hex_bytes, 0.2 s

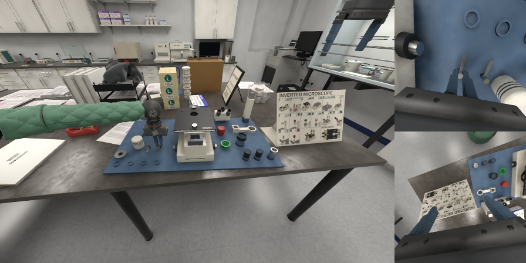R 510 40 542, 0 100 0, -100 0 -3, 110. L -209 487 537, 0 100 0, -100 0 -6, 12. Base. Head -1 36. Camera 1417, 0 60 80, 100 0 0

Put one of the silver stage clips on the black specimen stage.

8008008008008008000007F77EF763800800800FFF800800800800800
